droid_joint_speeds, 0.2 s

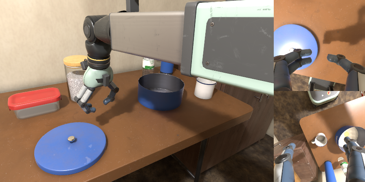R joints 6 102 143 0 -102 -81, 597 -224 266, 0 0 -100, 25 97 0, 126, tips 0 -75 146, 12 74 147, -12 74 147. L joints 11 84 156 1 -76 92, 646 281 93, 14 1 -99, 22 -97 2, 36, tips 0 27 129, 12 -26 131, -12 -26 130. Torso joints 624. Camera 163 433 412, 76 -46 -46, -50 -87 4

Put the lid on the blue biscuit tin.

[0.00, 0.00, 0.000, 0.00, 0.00, 0.00, 0.00, 0.000, 0.000, 0.000, 0.000, 0.000, 0.000, 0.000, 0.000, 0.000, 0.35, -0.13, 0.010, -0.01, 0.07, -0.07, 0.72, 0.000, 0.000, 0.000, 0.000, 0.000, 0.000, 0.000, 0.000, 0.000, 0.000]
